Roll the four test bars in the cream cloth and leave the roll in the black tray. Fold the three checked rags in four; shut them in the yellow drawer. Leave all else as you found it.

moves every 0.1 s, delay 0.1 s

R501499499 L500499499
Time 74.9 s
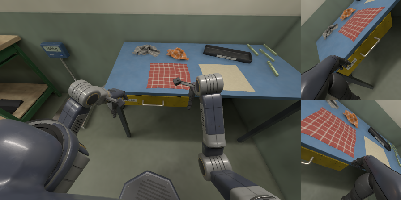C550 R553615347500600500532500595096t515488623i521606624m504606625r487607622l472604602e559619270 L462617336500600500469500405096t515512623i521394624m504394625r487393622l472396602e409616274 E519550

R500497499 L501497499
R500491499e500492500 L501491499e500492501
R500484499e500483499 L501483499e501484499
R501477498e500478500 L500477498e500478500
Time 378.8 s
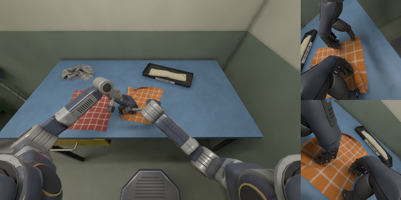C552 R500643337500600502504498600052t515513624i521580625m504580625r487581622l473583609e557628270 L466644339480598495405479477050t515485624i521420625m504420625r487421622l472418609e401601282 E500552

R501510498
R500506499
Li500499500
Rt501500501
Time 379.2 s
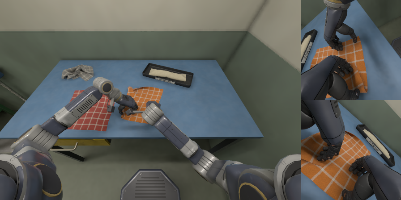C552 R500646337500600503504498600052t514513624i521580625m504580625r487581622l473583609e557629268 L466644339480598496405480477050t515485624i521421626m504420625r487421622l472418609e401601282 E500552

hold
L499501499500501500500
R501503499 L494501499500502500500
L488501498500503501500e494496497
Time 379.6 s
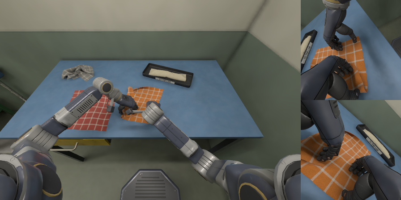C552 R500646337500600502504498600052t514513625i521580625m504580625r487581622l473583609e557629268 L466644339480598496404480478050t515485624i521420626m504420625r487421622l472418609e400601282 E500552

Rt501500500 L484501498500504501500
Rt501500500 L484501498500504501500
L484501498500504501500i500502499
L484501498500504501500
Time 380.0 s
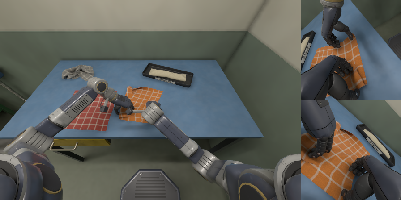C552 R500646337500600502504498600052t516513624i521580625m504580625r487581622l473583609e557629268 L460644339480598497403480484051t515485624i521418626m504420625r487421622l472418609e398600280 E500552

L483501498500504501500i500503499
L484500498500504501500i500502500
L484500498500504500500
L485500498500504500500i500502501
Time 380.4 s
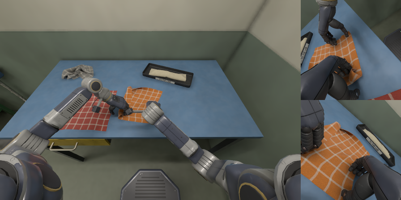C552 R500646337500600502504498600052t516513624i521580625m504580625r487581622l473583609e557629268 L453645338480598498403480490050t515485624i521420625m504420625r487421622l472418609e396600277 E500552

L485500498500503501500
Rt499500500 L485500498500503501500
L484501498500505501500e494494497
L483501498500506501500
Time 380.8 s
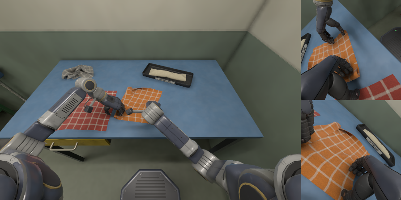C552 R500646337500600502504498600052t516513624i521580625m504580625r487581622l473583609e557629268 L446644337480598499402480495050t515485624i521420626m504420625r487421622l472418609e394600275 E500552

L483501498500506501500
L484501498500505501500i501503500
L489501499
hold
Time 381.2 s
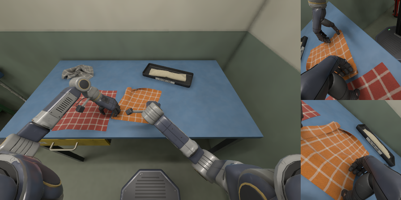C552 R500646337500600502504498600052t516513624i521580625m504580625r487581622l473583609e557629268 L439644337480598501402480503050t515485624i521421626m504420625r487421622l472418609e391598273 E500552

hold
Lm500500501
Rt498500500 Li499501500
Rt499500500r500497500l500497500 Lm500501501
R500503499t500507500i500497500m500498500r500494500l500494500
Rt500514499i500493500m500496500 Li500501499
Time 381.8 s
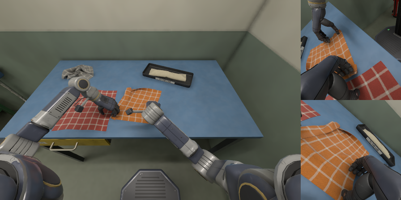C552 R500646337500600502504498600052t515513624i521580625m504580625r487580622l473582609e557629268 L439644337480598501402480503049t515485624i521422626m504420625r487421622l472418609e391598273 E500552

Rt501519497i500491499m501495499
R501503499501500500500t501517497i500491499m501494499r500496500l500497500
Rt500512497i500492499m500493499r500494500l500495500 Li500499500
R500501499501500500500m500494500r500494500l500494500 L501500499500500500500m500499500
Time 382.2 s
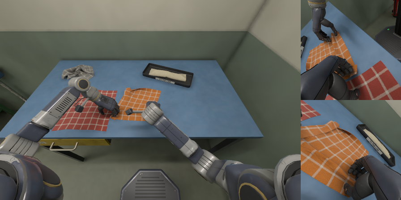C552 R500647337500600502504498600027t516530622i521571624m504575624r487574622l473576609e557629268 L439645337479598501402479503048t515485624i521422625m504421626r487421622l472418609e391598273 E500552

Rt500504500i500495500m500495500r500495500l500494500
R501501498501500500500t500503500m500496500r500496500l500495500 Li500499501
Rt500503500i500496500m500496500r500496500l500496500 Li500498501
R501500499501500500500t500504499i500496499m500496500r500496500l500496500
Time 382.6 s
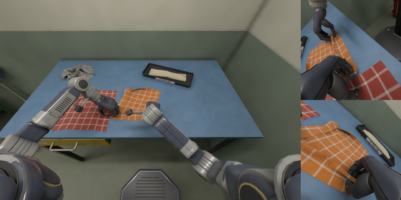C552 R500647337500600504504496600014t516537621i521564624m504568624r487567622l473569609e557630267 L439645337480598501402480503049t515485624i521422625m504421625r487421622l472418609e391598272 E500552

Rt500503500r500496500l500496500
R501500499501500500500t500503500i500497500m500497500r500497500 Li500497500
Rt500504499i499497500m500497500r500497500l500497500 Lm499499499
R501500499501500500500t500504499i499496500m500497500
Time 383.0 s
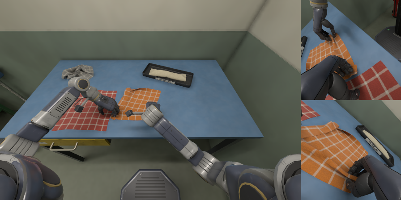C552 R500647337500600505504495600006t516541621i521560623m504563624r487562622l473564609e557630266 L439645337480598501402480503049t515485624i521422625m504421625r487421622l472418609e391598272 E500552

R501500499501500500500t500504499i500496499m500497500r500497500l500497500
R501500499501500500500t500505499i500496499 Li500497500
R500500499501500500500i500495499m500498500r500497500l499497500 Lm500500501
R500500499501500500500t501506498m500498500
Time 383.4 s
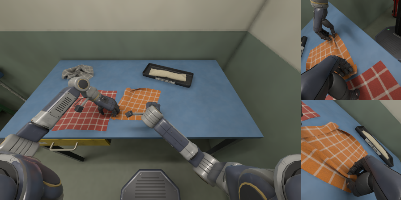C552 R500647337500600507504493600002t516542621i521559624m504560624r487559622l473561609e558630265 L439645337480598501402480503050t515485624i521422625m503420624r487421622l472418609e391598272 E500552

R501500499502500500500i500494499m500497500r500498500l500498500 Li500497501m501500501
Rt501507498i500494498r500498500
Rl500498500
Ri499493498m500498500r500498500 Li501497500
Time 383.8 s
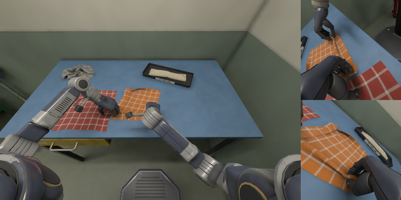C552 R500647337500600509503491600001t516542621i521558625m504558624r487556622l473559609e558630265 L439644337480598501402480503050t515485624i521421626m504420625r487421622l472418609e391598273 E500552

Rt501508497m500497499
R501501499l500499500
Ri500492498
Rr500499500
Rt501509497m500497499l500499500
Ri500492497
hold
Rm500497499r500499500l500499500 Li500497500
hold
